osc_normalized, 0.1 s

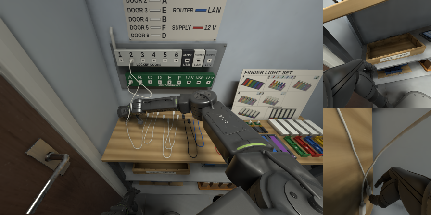R 682 -31 846, 70 -13 -71, 18 98 -1, 12, tips 13 22 104, 13 56 105, 6 36 62, -9 34 55, -18 33 50. L 265 17 661, -23 -32 -92, -97 13 20, 81, tips 13 10 103, 18 -89 104, 3 -90 105, -11 -90 102, -24 -88 86. Base. Head -24 40. Camera 131 -35 1326, 70 -31 -64, -41 -91 0

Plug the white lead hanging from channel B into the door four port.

[0.004, -0.032, 0.004, 0.000, -0.002, -0.100, 0.70, 0.000, 0.000, 0.000, 0.000, 0.000, 0.000, 0.000, 0.000, 0.000, 0.000, 0.000, 0.000, 0.000, 0.000, 0.000, 0.000, 0.000, 0.000, 0.000, 0.000, 0.000, -1.00, 0.000, 0.000, 0.000, 0.000, 0.000, 0.000, 0.000, 0.000, 0.000, 0.000, 0.000, 0.000, 0.000, 0.000, 0.000, 0.000, 0.000, 0.000, 0.000, 0.000]
